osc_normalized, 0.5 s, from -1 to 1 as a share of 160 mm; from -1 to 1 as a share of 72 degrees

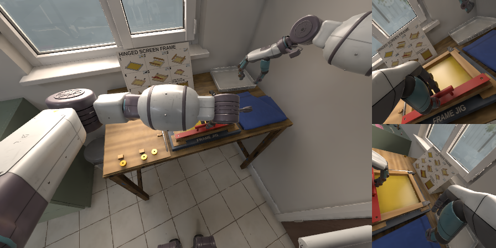R 728 -400 223, -1 0 -100, 68 74 -1, 50, tips 22 23 153, 30 93 155, 6 93 154. L 567 -161 109, 0 0 -100, -98 -22 0, 10, tips 22 -40 153, 35 -69 154, 10 -71 155. Base. Head -8 54. Camera 185 -10 641, 59 -8 -80, -13 -99 0

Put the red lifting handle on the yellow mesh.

[0.000, 0.000, 0.000, 0.000, 0.000, 0.000, 0.16, 0.000, 0.000, 0.000, 0.000, 0.000, 0.000, 0.000, 0.000, 0.000, 0.000, -0.014, -0.005, 0.000, 0.000, 0.000, 1.00, 0.000, 0.000, 0.000, -0.002, 0.010, -0.002, 0.000, 0.000, 0.000, 0.000, 0.000, 0.000, 0.000, 0.000]
